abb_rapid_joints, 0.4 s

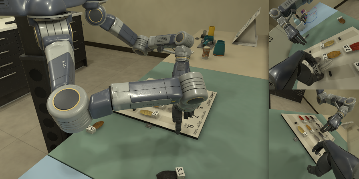R joints 54 67 -78 72 101 -84 -78, 496 -237 70, 0 1 -100, -2 100 1, 46, tips 15 16 124, 24 78 125, 6 78 125, -10 41 65, -21 39 59. L joints 17 55 -58 74 75 -83 -52, 494 -7 70, -1 1 -100, 6 100 1, 27, tips 15 -24 124, 24 -65 125, 6 -65 125, -10 -43 56, -22 -41 51. Torso joints 550. Base. Camera 445 -825 524, -14 87 -48, 99 16 -2
T_ROB_R: MoveAbsJ [54.2,67.4,-78.4,72.0,101.4,-84.3,-77.6], vmax, fine, tool0;
T_ROB_R: g_MoveTo 46.3;
T_ROB_R: Set_thumb [15.0,16.3,124.4];
T_ROB_R: Set_index [23.7,77.5,125.1];
T_ROB_R: Set_middle [6.1,77.6,125.3];
T_ROB_R: Set_ring [-9.8,40.7,65.4];
T_ROB_R: Set_little [-21.0,39.2,59.4];
T_ROB_L: MoveAbsJ [17.5,54.9,-57.8,73.7,74.7,-82.5,-51.8], vmax, fine, tool0;
T_ROB_L: g_MoveTo 26.7;
T_ROB_L: Set_thumb [15.3,-23.6,124.3];
T_ROB_L: Set_index [23.9,-65.4,125.3];
T_ROB_L: Set_middle [6.4,-65.2,125.4];
T_ROB_L: Set_ring [-10.0,-43.4,55.7];
T_ROB_L: Set_little [-21.5,-41.5,51.0];
Set_torso [550.1];
Set_base [0.0,0.0,0.0];

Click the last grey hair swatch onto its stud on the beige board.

T_ROB_R: MoveAbsJ [54.0,72.2,-77.2,50.2,104.4,-97.1,-103.3], vmax, fine, tool0;
T_ROB_R: g_MoveTo 46.6;
T_ROB_R: Set_thumb [15.0,16.2,124.4];
T_ROB_R: Set_index [23.7,77.4,125.1];
T_ROB_R: Set_middle [6.1,77.9,125.6];
T_ROB_R: Set_ring [-9.9,40.7,65.1];
T_ROB_R: Set_little [-21.4,39.1,58.8];
T_ROB_L: MoveAbsJ [-3.9,63.6,-55.7,51.7,80.5,-78.8,-61.9], vmax, fine, tool0;
T_ROB_L: g_MoveTo 12.3;
T_ROB_L: Set_thumb [17.1,-44.6,118.6];
T_ROB_L: Set_index [22.6,-55.6,122.5];
T_ROB_L: Set_middle [5.5,-55.1,121.4];
T_ROB_L: Set_ring [-10.4,-42.9,55.8];
T_ROB_L: Set_little [-20.9,-40.9,51.4];
Set_torso [549.1];
